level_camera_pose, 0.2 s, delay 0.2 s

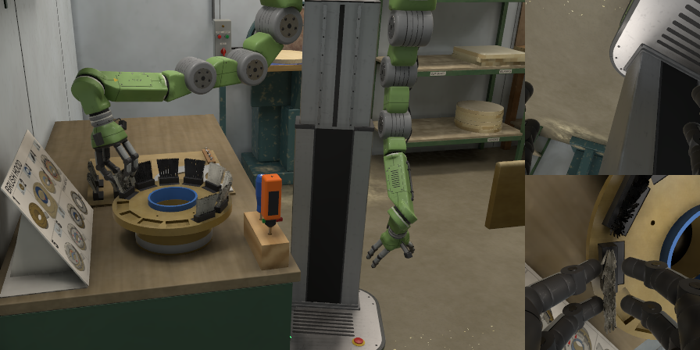R -369 577 1419, 29 95 -9, 91 -31 -27, 15, tips 18 -16 146, 18 16 147, -18 15 146, -18 -16 146. L 465 982 1731, 5 85 53, -93 23 -28, 126, tips 18 74 147, 18 -74 147, -18 -74 147, -18 74 147. Base. Camera 1577, 1 37 93, 100 -2 0
R408644605529595491591469473015t500500500i500500500m500500500r500500500 L616745683505585553407523472126t500500500i500500500m500500500r500500500 B500500500

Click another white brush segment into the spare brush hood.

R407641605529595491591470472018t500498500i500501500m500502500r500499501
